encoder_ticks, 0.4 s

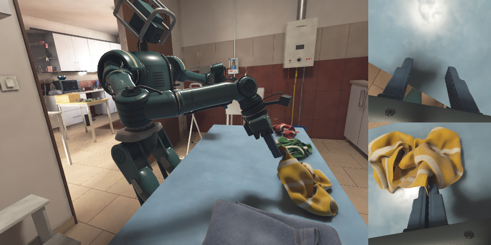R joints 66 42 -68 87 -125 75 -139, 607 -238 934, 45 1 -89, 3 -100 1, 2. L joints 58 63 -55 134 74 -103 86, 356 250 981, 15 6 -99, 38 -93 1, 46. Torso joints 416. Base. Camera 579 -784 1172, -41 88 -25, 91 41 -8
2803,2523,1279,3040,623,2898,469,2,2707,2762,1419,3574,2890,876,3028,46,416,0,0,2048

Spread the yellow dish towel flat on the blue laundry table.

2863,2554,1294,3176,603,2965,516,0,2707,2762,1419,3575,2890,876,3029,46,415,0,0,2048
